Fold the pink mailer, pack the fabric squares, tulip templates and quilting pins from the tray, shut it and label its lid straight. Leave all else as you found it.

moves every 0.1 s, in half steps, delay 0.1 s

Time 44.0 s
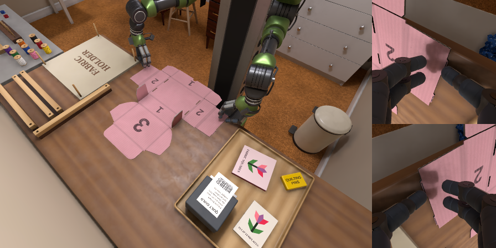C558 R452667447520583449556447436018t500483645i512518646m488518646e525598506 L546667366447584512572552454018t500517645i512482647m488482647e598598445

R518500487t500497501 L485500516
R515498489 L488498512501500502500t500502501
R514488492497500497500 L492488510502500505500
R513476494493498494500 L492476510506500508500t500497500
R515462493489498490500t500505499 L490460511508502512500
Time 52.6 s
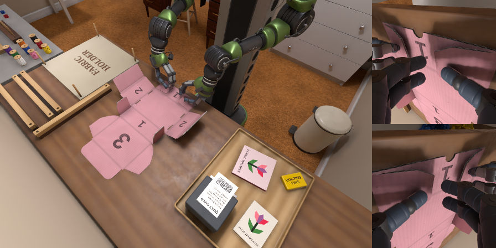C558 R484664409532572439572439467017t500483645i512517646m488517646e513599515 L503664392434572522544560434018t500517645i512482646m488482647e606599433

R455424540t500496501 L546424461t500503501
R437428555 L564428447
R423452568t500501500 L579452436t500499500
R419472569 L583472432
R441490553 L563490450
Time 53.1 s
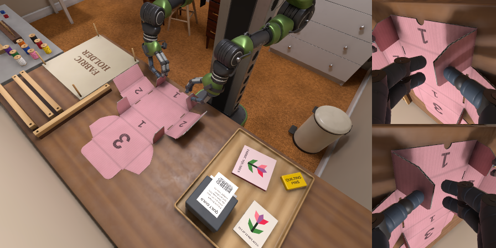C558 R475653417533572439572439467021t500479646i512517646m488517646e519598515 L512653385434572522544560434021t500521646i512482646m488482647e607598439

R466496531 L538496472
hold
hold
hold
R501500502
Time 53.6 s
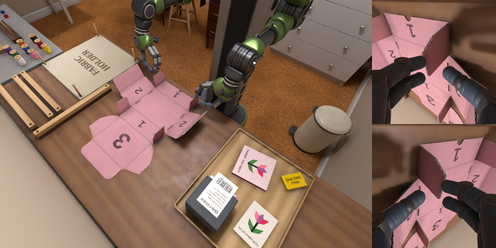C558 R467652423533572439572439467019t500480646i512517646m488517646e522598513 L520652378434572522544560434020t500519646i512482646m488482647e605598443

Lt500502501i500497501m500497501
L500500500t500516504i500484504m500484504
Lt500536504i500469504m500469504
Lt500547500i500454500m500454500
Lt500536496i500463497m500463497
Lt500523495i500474495m500474495
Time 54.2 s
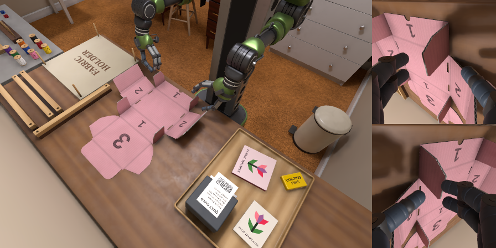C558 R467652423533572439572439467019t500480646i512517646m488517646e522598513 L520652378434572522544560434083t500553651i512452651m488452651e605598443

Lt500510497
Lm500494498
hold
R510498502499502503500t500502499i500499500 L501488497498498501500t500492500i500508500m500508500
R525498506500506504500t500508497i500495498m500496499 L500468489492496501500t500488500i500512500m500512500
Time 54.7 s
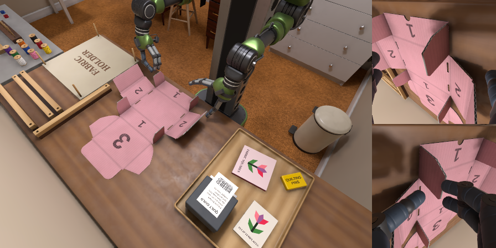C558 R467652423533572439572439467019t500480646i512517646m488517646e522598513 L520652378434572522544560434126t500575646i512427647m488427647e605598443

R540498510501508508500t500502499i500499500m500499500 L497448484486492502500t500489500i500511500m500512500
R549496511501508508500t500507498i500495499m500495499 L495436478482492504500t500490499i500511499m500511499
R553496511500506509500t500499502i500500501m500499501 L492432477480490505500t500490500i500511500m500511500
R552498509498504510500t500502500i500498500m500498500 L488434473480490505500t500490500i500512500m500512500
R553498507498502510500t500497501i500502501m500502501 L484436470479490503500t500489500i500512499m500512498
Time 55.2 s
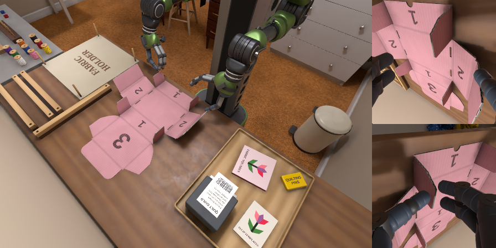C558 R474651425527574438573443463009t500487644i512513646m488514646e524595521 L519643375433573513546555431096t500558646i512445647m488445646e607597443

R552500503496500511500t500498501i500501501m500500501 L481440467478490505500t500489498i500512494m500512494
R552500498495498509500 L475444463478488505500t500489494i500512489m500513488
R553502496493498508500 L471450460480488505500t500488488i500513486m500513487
R552504494493496508500 L465456457480488505500t500488486i500511490m500511490
R551504488493494508500 L462462456481488502500t500489489i500510494m500510495
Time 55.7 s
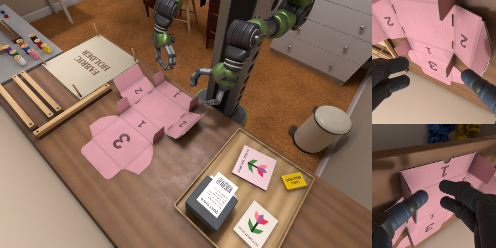C558 R484651425522574436577447464013t500484646i512515647m488514647e521592532 L515631368430572497550546427057t500540640i512466636m488467635e607598441

R551504486493492508500 L459468453481486502500t500490494i500509498m500509498
R549504482490492507500 L457476449483486501500t500490498i500506499m500505499
R548506480489492505500 L455482448485486500500t500495500i500504500m500504500
R547508479489490505500 L454488446487486499500t500500501i500501500m500501500
R547508477489490505500 L452494447487486499500t500498499i500503499m500503499
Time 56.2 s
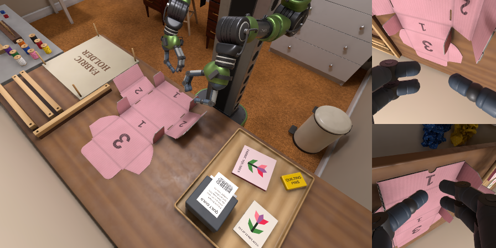C558 R494652422521571433581449471013t500484646i512515647m488514647e512590538 L507625358430570483556538427030t500524629i512477630m488478630e601600433

R546506475486490504500 L452500447488486497500t500498500i500501500m500501500
R543506474486492504500 L453506449489486496500t500497499i500501500m500501500
R542508472486492504500 L451510450489486494500t500496498i500503499m500503499
R542508472488492503500 L452516452490486493500t500500501i500500501m500499500
R542508472487492501500 L453520453490486492500t500501501i500499501
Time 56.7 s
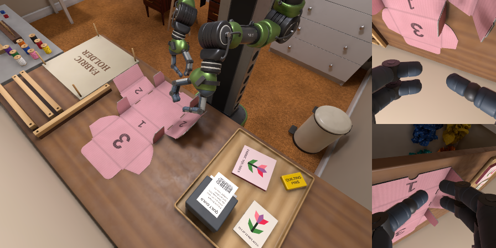C558 R502654417522566429584450480013t500484646i512515647m488514647e503591538 L497625347434569471564531430025t500522629i512480630m488480630e591601425

R541508470487494501500 L454524453491486491500m500498501
R541510468487494501500 L455528454491486489500i500499500
R540508467487496501500 L456534456492488488500
R538510467489496500500 L458538460492488486500
R538510467488496499500 L460542461493488484500
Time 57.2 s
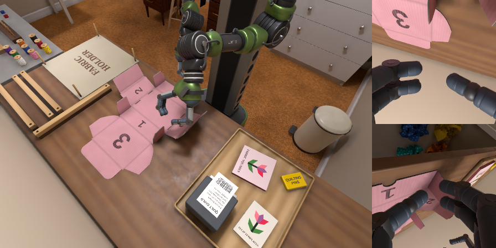C558 R510656410525560424585449488013t500484646i512515647m488514647e497593533 L488631337442571460572522434027t500522629i512479631m488479631e579601417

R539510465488496499500 L462546465493488484500
R537510466488496499500 L464548468494488481500
R537508466488496499500 L467554471494490481500
R536510464490498498500 L468556473495492478500
R536510464490498498500 L472560477494492476500
